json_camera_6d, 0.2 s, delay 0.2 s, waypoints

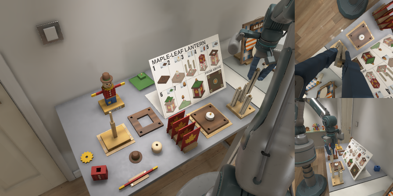R 426 -91 874, 1 68 73, -92 -28 28, 19. Base. Camera 852, -1 -68 -73
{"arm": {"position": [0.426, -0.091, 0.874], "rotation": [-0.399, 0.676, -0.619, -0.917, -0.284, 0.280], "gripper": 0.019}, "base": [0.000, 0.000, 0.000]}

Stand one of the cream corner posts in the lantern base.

{"arm": {"position": [0.384, -0.022, 0.922], "rotation": [-0.797, 0.451, -0.401, -0.603, -0.581, 0.546], "gripper": 0.009}, "base": [0.000, 0.001, 0.000]}
